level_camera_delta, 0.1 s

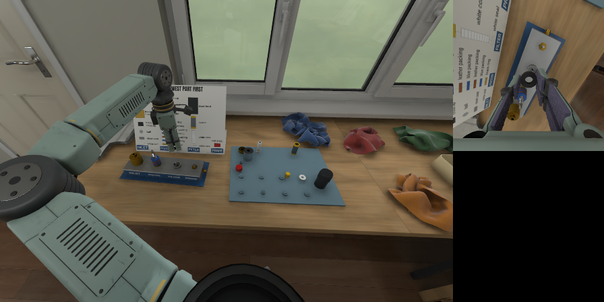R -195 438 499, 1 100 0, 27 -1 -96, 29. Base. Camera 1320, 0 69 72, 100 0 0

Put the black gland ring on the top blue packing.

R446491498500500501490 B500500500
